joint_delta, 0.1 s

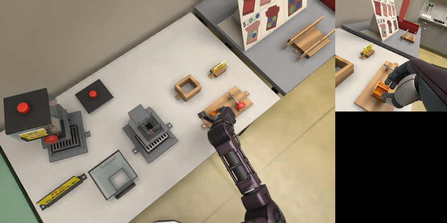R joints -30 41 40 102 15 -69 91, 282 -599 878, 40 -7 -91, -15 -99 1, 14, tips 13 26 104, 20 53 105, 5 53 105, -8 34 56, -18 33 50. Torso joints 716. Base. Camera 183 -219 1791, 25 -27 -93, -75 -66 -1

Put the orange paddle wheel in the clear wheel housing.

R503512505412517575472501t500499500i500500500m500500500r500500500l500500500
